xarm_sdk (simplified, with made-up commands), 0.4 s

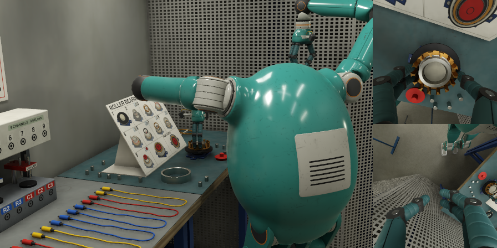R 324 -297 365, 1 -1 -100, 6 100 -1, 19, tips 0 -19 145, 12 17 146, -12 17 146. L 472 104 58, 1 0 -100, 87 -49 0, 82, tips 0 51 145, 12 -47 147, -12 -48 146. Base. Camera -1209 794 577, 91 -34 -24, -36 -93 -3
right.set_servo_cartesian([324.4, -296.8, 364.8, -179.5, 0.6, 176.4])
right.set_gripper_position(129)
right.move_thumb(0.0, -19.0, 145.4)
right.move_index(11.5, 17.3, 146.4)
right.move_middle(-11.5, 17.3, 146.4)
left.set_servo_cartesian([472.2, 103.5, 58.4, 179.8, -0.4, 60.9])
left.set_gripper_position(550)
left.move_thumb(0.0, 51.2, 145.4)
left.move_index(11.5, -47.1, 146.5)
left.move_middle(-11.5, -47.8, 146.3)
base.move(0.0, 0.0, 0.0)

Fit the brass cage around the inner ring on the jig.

right.set_servo_cartesian([324.3, -296.8, 364.9, -179.5, 0.6, 176.4])
right.set_gripper_position(130)
right.move_thumb(0.0, -18.7, 144.9)
right.move_index(11.5, 17.7, 147.2)
right.move_middle(-11.5, 17.7, 147.2)
left.set_servo_cartesian([472.2, 103.5, 51.0, 179.8, -0.4, 60.9])
left.set_gripper_position(457)
left.move_thumb(0.0, 50.1, 145.4)
left.move_index(11.5, -46.7, 146.5)
left.move_middle(-11.5, -47.3, 146.3)
